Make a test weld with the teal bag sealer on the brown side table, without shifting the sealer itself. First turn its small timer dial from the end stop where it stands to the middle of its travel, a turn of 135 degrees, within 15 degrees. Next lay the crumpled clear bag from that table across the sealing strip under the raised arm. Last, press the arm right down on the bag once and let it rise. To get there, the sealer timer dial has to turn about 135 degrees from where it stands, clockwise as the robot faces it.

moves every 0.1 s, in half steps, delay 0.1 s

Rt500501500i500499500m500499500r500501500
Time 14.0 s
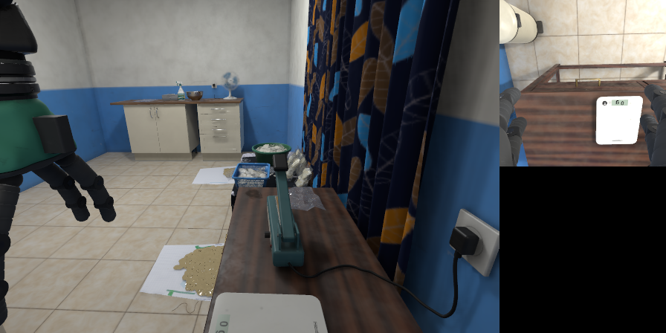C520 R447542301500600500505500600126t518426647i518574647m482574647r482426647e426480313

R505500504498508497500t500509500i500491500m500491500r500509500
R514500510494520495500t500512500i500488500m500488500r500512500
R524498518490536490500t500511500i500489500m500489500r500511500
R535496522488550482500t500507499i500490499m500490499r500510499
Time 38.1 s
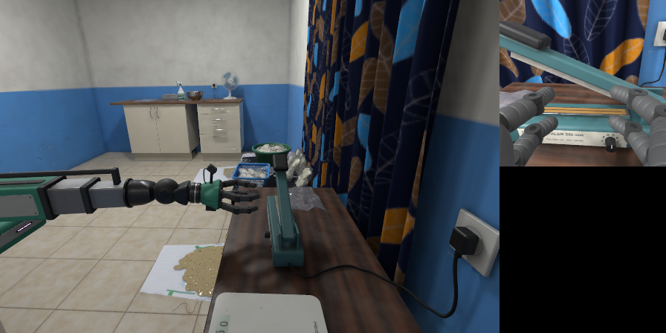C520 R500583416599511510510500400057t518463647i518537647m482537647r482463647e414577408

R494492559501486497500
R494492559501486497500
R495490557501486497500
R494488555501486494500
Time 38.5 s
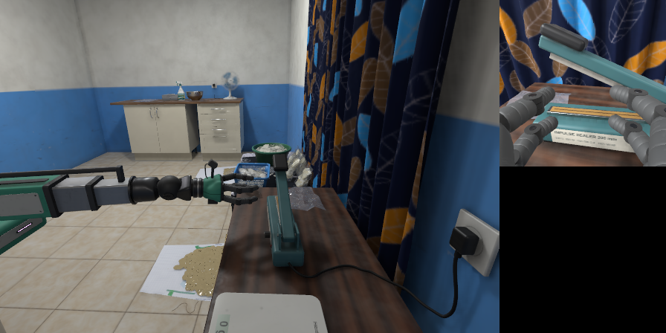C520 R499582429598509519519501402057t518463647i518537647m482537647r482463647e414576414

R493486553500488493500
R493486551502490492500
R492486549502492492500
R493486546502492492500
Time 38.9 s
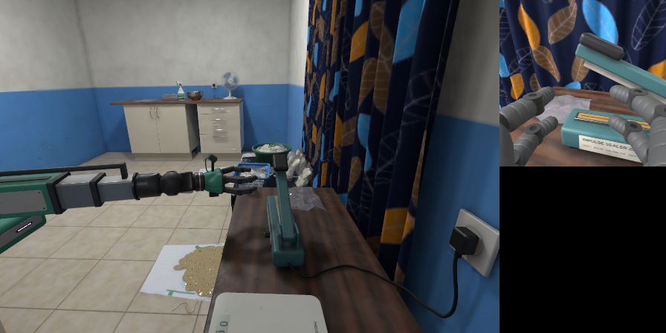C520 R497579439596505527527500404057t518463647i518537647m482537647r482463647e414576418

R495486535502496492500
R507490488501520494500
R519498450502544499500
R538510491501544504500
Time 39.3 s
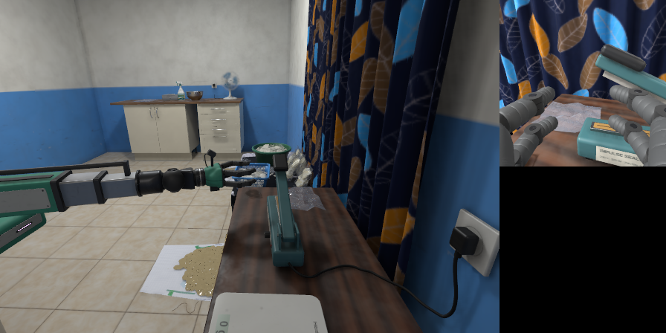C520 R498576442598500519519500402057t518463647i518537647m482537647r482463647e413576426

R551522557498534511500
R560528588499528513500
R561528586500524514500
R566532576501520516500
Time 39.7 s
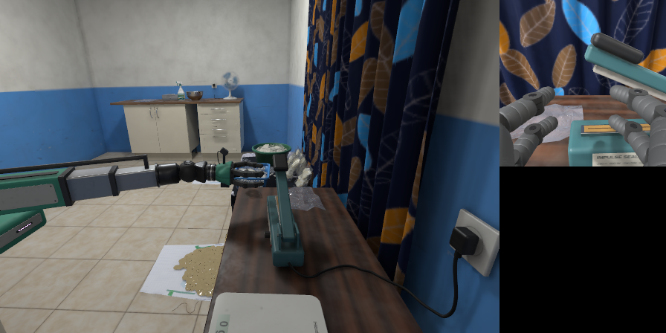C520 R509581452600508494494500400057t518463647i518537647m482537647r482463647e427576451

R571538565504514519500
R578546554503510522500
R581552541502506525500
R578550529504502527500
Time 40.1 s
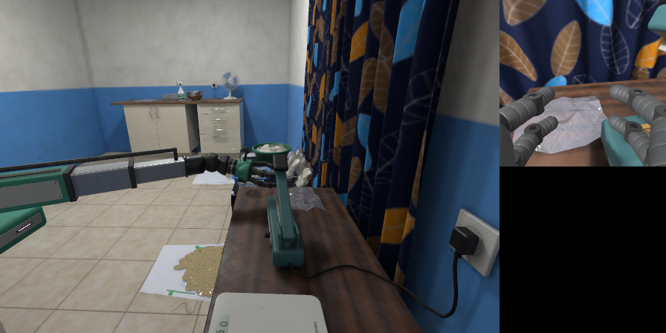C520 R526590465596523484483500401057t518463647i518537647m482537647r482463647e446576466

R567544520504500524500
R551534514502500518500
R536522510503500512500
R518512505
